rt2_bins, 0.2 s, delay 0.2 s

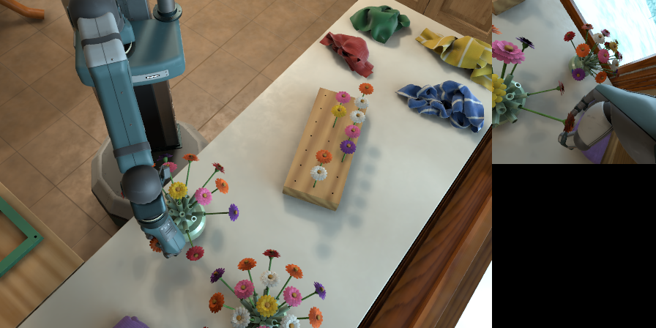R 673 83 195, -16 -40 -90, 70 60 -39, 24, tips 15 18 124, 15 71 125, 6 45 67. Base. Camera 1047 192 1177, -49 11 -87, 18 98 3

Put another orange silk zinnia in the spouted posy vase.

0 121 131 121 128 128 129 230 128 128 128 128 128 128 128 128 128 128 128 128
